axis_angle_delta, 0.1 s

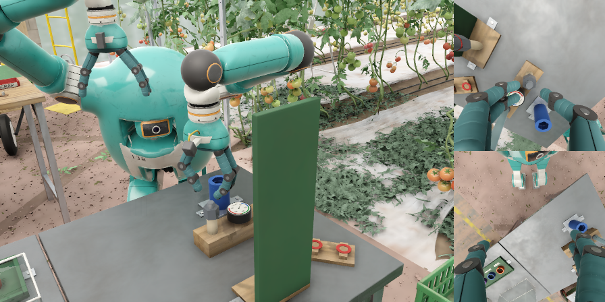R 372 -15 291, 0 0 -100, 0 100 0, 126, tips 0 -75 146, 12 74 147, -12 74 147. L 576 203 142, 0 0 -100, -39 -92 0, 32, tips 0 26 144, 12 -23 145, -12 -23 145. Base. Camera 1272 258 542, -91 -2 -42, -1 100 -4

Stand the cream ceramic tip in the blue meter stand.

left position: -0.1 0.0 -1.3; rotation: 0.03 0.04 -1.00 0.5; gripper: 3.8; thumb: 0.0 0.2 0.1; index: 0.0 -0.5 0.1; middle: 0.0 -0.5 0.1
base: 0.0 0.0 0.0
